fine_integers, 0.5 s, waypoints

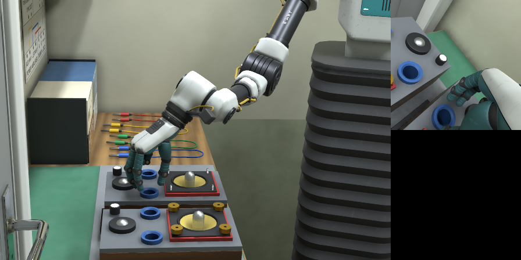R 580 -465 140, 2 -3 -100, 66 -75 3, 39, tips 16 20 126, 27 73 127, 6 75 130, -10 40 66, -21 39 60. Base. Camera 1743 -95 697, -92 -21 -34, -24 97 4
57958,-46494,13975,29111,10909,191,3870,1570,2011,12641,2660,7266,12747,604,7498,12977,-971,4003,6609,-2144,3884,5984,0,0,0

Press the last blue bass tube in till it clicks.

57532,-46510,14475,29107,10921,191,2,1525,3757,12472,2362,5619,12519,608,5579,12510,-1035,3995,6669,-2103,3900,6042,-11,14,0
